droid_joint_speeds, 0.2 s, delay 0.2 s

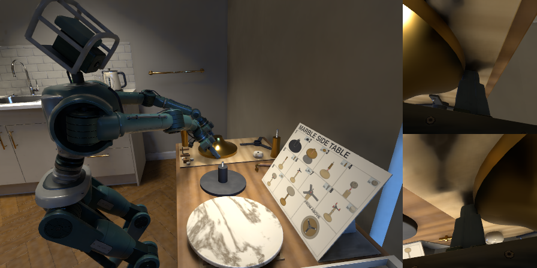R joints 81 -18 -118 42 -117 70 -80, 600 55 29, 52 -28 -80, 43 90 -3, 0. L joints 80 35 -107 53 101 -32 -9, 693 282 29, 54 -20 -82, 40 92 3, 0. Torso joints 311. Base. Camera 152 -922 559, 32 88 -35, 93 -36 -4

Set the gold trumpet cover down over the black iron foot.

[-0.06, -0.01, -0.01, -0.03, -0.06, -0.03, 0.02, 1.00, -0.06, -0.01, 0.04, -0.02, -0.04, 0.02, 0.00, 1.00, 0.085, 0.000, 0.000, 0.00]
